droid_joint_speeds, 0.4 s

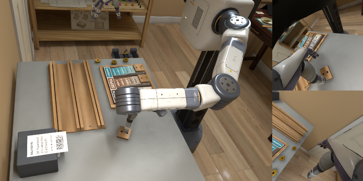R joints 93 41 -79 120 -118 92 -105, 520 -114 192, 0 0 -100, 100 0 0, 96, tips 15 -12 123, 21 106 124, 4 106 125, -13 107 122, -28 104 102. L joints 69 53 -61 58 108 -108 -109, 538 407 59, 0 -1 -100, 46 89 -1, 79, tips 15 0 124, 24 -93 125, 7 -93 125, -10 -40 66, -21 -39 60. Torso joints 637. Camera 799 936 731, -33 -67 -67, -94 29 17

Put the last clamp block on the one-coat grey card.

[0.00, 0.00, 0.00, 0.00, 0.00, 0.00, 0.00, 0.00, 0.000, 0.000, 0.000, 0.000, 0.000, 0.000, 0.000, 0.000, 0.000, 0.000, 0.000, 0.000, 0.000, 0.000, 0.000, 0.03, -0.10, -0.02, -0.27, -0.09, -0.05, -0.22, 0.18, 0.000, 0.000, 0.000, 0.000, 0.000, 0.000, 0.000, 0.000, 0.000, 0.000, 0.000, 0.000, 0.000, 0.000, 0.000, 0.000]
